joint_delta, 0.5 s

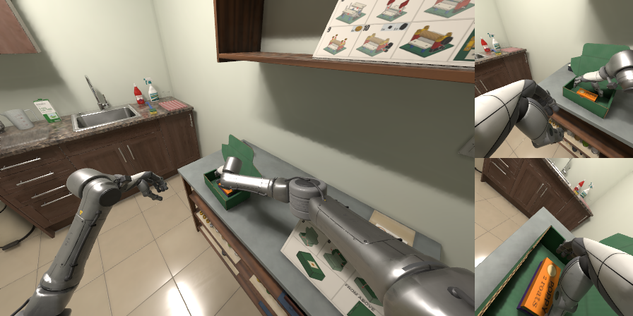R joints 67 12 -80 55 43 -43 37, 796 52 63, 9 -13 -99, 83 56 1, 104, tips 7 -23 126, 25 126 126, 7 126 127, -11 126 123. L joints 14 34 2 126 48 -86 43, 584 291 227, 3 -50 -86, -100 -6 0, 34, tips 14 -25 134, 24 -75 136, 7 -75 135, -12 -77 132. Torso joints 801. Base. Camera 144 0 715, 81 -2 -59, -3 -100 0

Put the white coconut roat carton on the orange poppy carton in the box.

R482680524831448365599500t501512505i500484509m500482508r500482508 L500500500500500500500499t500500500i500499500m500500500r500500500 B500500500
